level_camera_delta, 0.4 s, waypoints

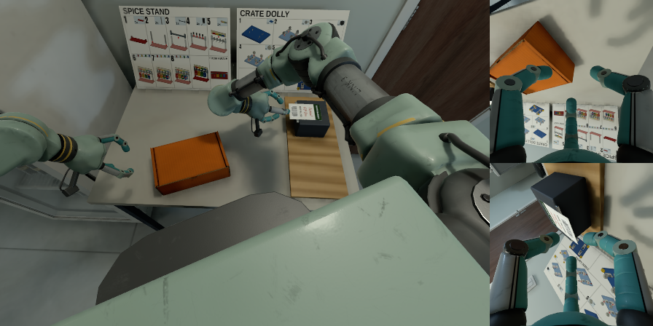R 126 558 531, 80 50 33, -56 44 70, 40, tips 0 -28 147, 24 14 146, -24 14 147. L -353 528 302, 22 92 33, -93 30 -21, 61, tips 0 38 147, 34 -20 146, -33 -19 146. Base. Head -23 60. Camera 674, 0 87 49, 100 0 0

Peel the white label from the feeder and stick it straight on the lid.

R543523517500501501500t500500500i500500501m500500500 L500500500500500500501t500500500i500500500m500500500 B500500500 E501500
